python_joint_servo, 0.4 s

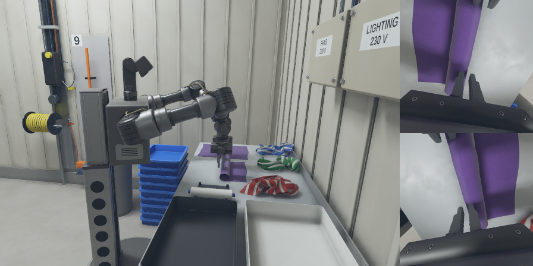R joints 109 8 -114 101 -65 15 112, 499 -69 54, 0 0 -100, 94 -34 0, 12. L joints 109 5 -117 89 -65 19 64, 543 62 54, 0 0 -100, -94 34 0, 13. Torso joints 624. Base. Camera 136 -1286 558, 19 95 -25, 98 -19 1
right.servo_j([1.907, 0.137, -1.991, 1.760, -1.143, 0.255, 1.951])
right.gripper.move(0.012)
left.servo_j([1.895, 0.081, -2.034, 1.550, -1.142, 0.329, 1.123])
left.gripper.move(0.013)
torso.move(0.624)
base.move(0.000, 0.000, 0.000)

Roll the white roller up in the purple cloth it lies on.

right.servo_j([1.901, 0.139, -2.002, 1.727, -1.141, 0.263, 1.916])
right.gripper.move(0.013)
left.servo_j([1.888, 0.064, -2.044, 1.499, -1.141, 0.347, 1.093])
